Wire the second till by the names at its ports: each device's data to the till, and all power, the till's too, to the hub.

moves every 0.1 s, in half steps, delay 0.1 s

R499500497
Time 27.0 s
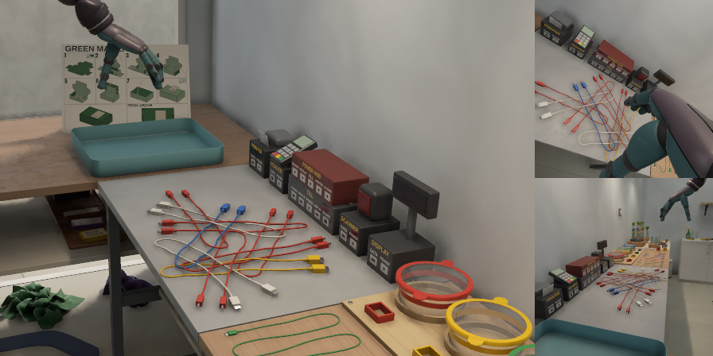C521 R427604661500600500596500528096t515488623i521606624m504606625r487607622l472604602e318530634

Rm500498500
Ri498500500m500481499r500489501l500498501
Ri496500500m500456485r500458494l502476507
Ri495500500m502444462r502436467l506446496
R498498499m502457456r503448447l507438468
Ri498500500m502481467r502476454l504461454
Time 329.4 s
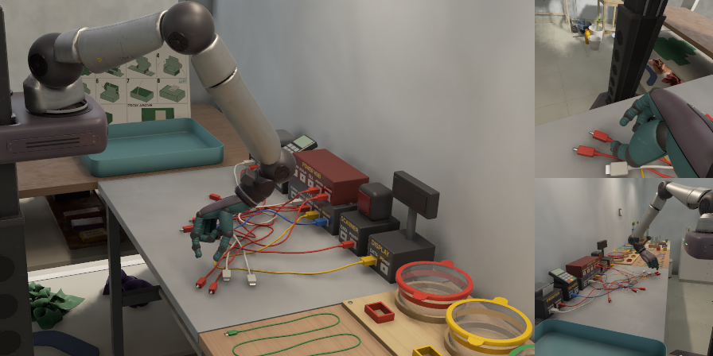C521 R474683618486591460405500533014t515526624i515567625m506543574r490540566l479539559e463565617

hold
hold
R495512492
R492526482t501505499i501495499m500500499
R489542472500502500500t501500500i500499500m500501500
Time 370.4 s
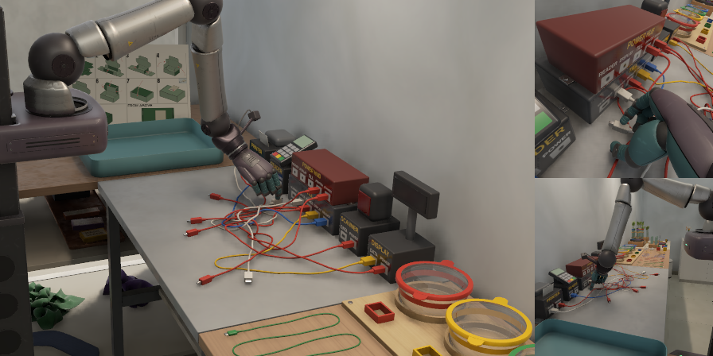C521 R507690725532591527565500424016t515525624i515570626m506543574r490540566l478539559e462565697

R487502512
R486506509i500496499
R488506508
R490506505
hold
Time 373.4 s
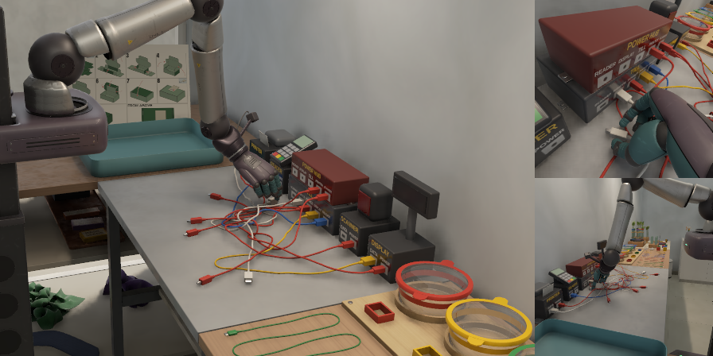C521 R508691722529591531573500432010t515529624i515565625m506544574r490540566l479539559e463563694

R504506500500484500500t500499500i500501500
R503512499500488500500i500501500m500501500
R503518499
R501514498501496498500
hold
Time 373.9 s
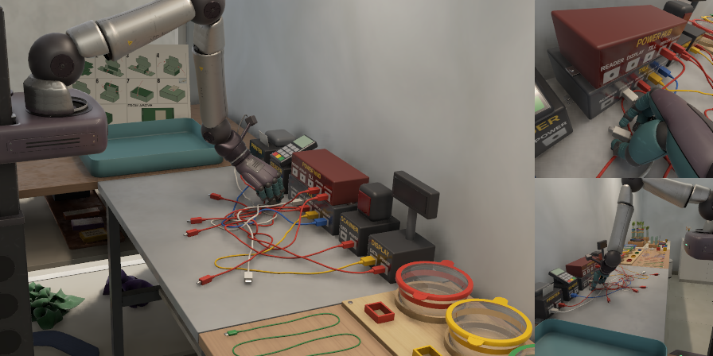C521 R509693723525591533579500439011t515528624i515565625m506544574r490540566l479539560e464564693

hold
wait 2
R499500497
R500500496t500505500i500496500
hold
R500498494t500505500i500496500
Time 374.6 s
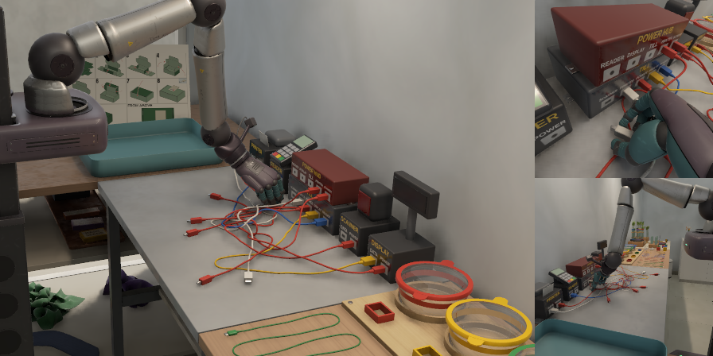C521 R509694723526591534579500439008t515530624i515563625m506544574r490540566l479539560e464565693

R500498496t500504500i500496500
Rt500504500i501496500
Rt500504500i501495500
Rt500501499i500498499
Rt500505498i500494498m500500499r500501499l500500499
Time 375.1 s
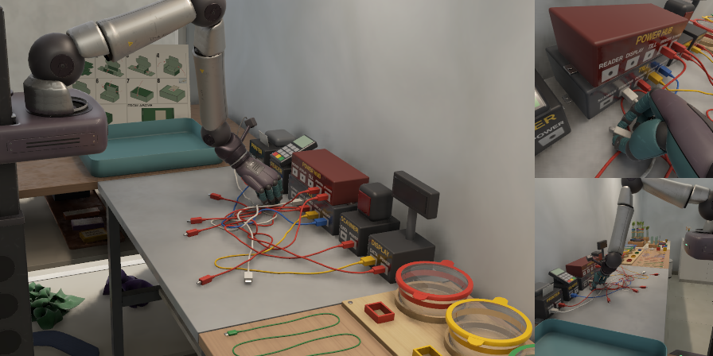C521 R509694722526591534579500439002t515535625i516559626m506544574r490540566l479539560e464565693

Rt501510496i502491496m500500497r501500497l501500497
Rt501511497i502490497
Rm500500497r500500497
Rm500500497r500500497l501500497
Rm500500497
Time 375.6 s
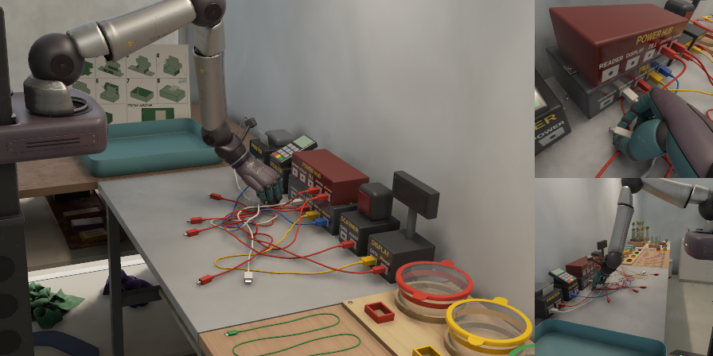C521 R509694722526591534579500439000t515536624i516558625m506544571r490540563l479539557e464565693

Rm500500497r500500497
Rm500500497r500500497l500500498
hold
Rm500500497r500501497l500501498
R499494504t502514495i502486494m500500497
R499486515t502515495i502485494
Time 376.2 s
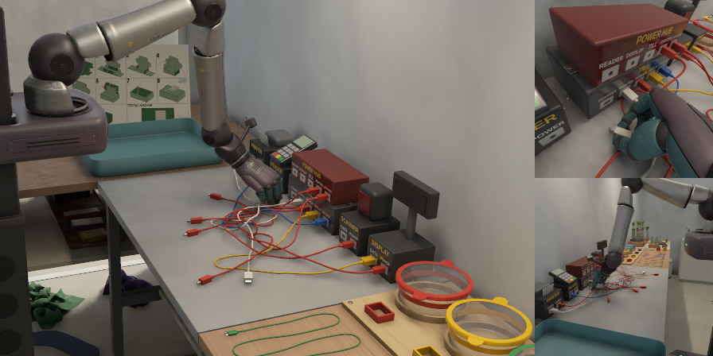C521 R509694722526591534579500439000t515536624i516558625m506544566r491540558l479540553e464565693

R496482528502498501500t502517494i502484494m500501498r499501499l500501499
R491484539502496501500
R486490548500494500500r499501499
R482494553500494500500r500502499l500501499
R481498555500494500500
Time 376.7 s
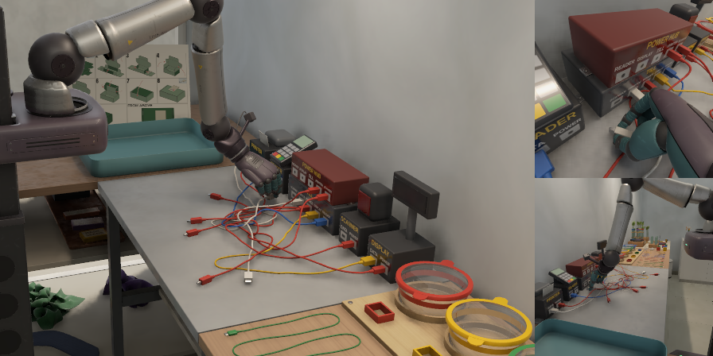C521 R508691728525590534580500441000t515536624i516558625m507545563r490541557l479541551e462564695

R480498557500494500500
R483498543
R493498519500502500500
R504500491500510500500
R512502468500516500500
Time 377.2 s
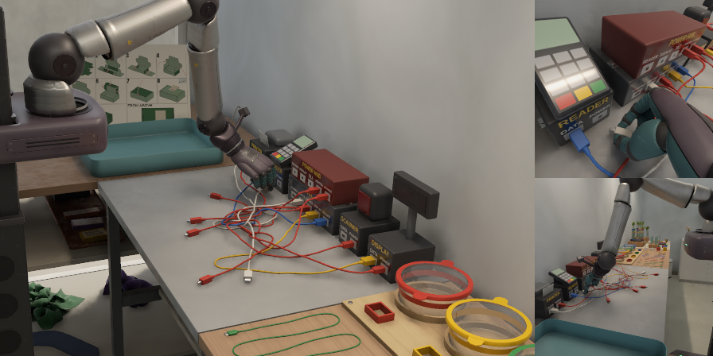C521 R504691739524591535582500443000t514537624i516558625m507545563r490543556l478542551e460565700

R515506461500518500500
R514512465
R509512476
hold
R500504494
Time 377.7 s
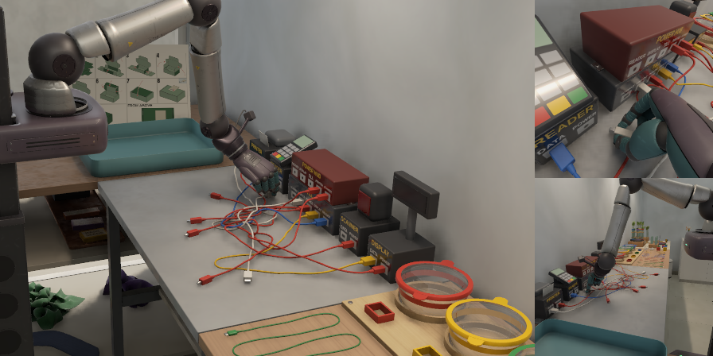C521 R507693733527591532577500436000t514537624i516558625m507545563r490543556l478542551e461566699

R499500497
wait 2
Rt502512496i502487495
Rt501504499i501496499
Rt500499500i500501500
Rt500497500i500503500
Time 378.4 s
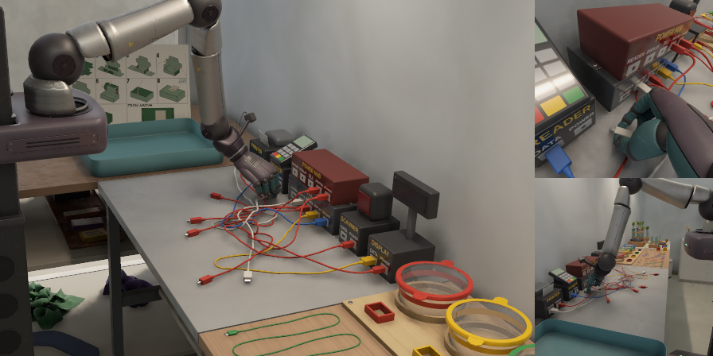C521 R507693732527591532577500436001t515536624i516559625m507545563r490543556l478542551e462567699

Rt500495500i499505500
Rt500492500i499508500m500498503r500500503l500498504
Ri499506500m500499504r500499504l500499503
Rt501496500m500499507r500498507l501498506
Rm500500504l500499503
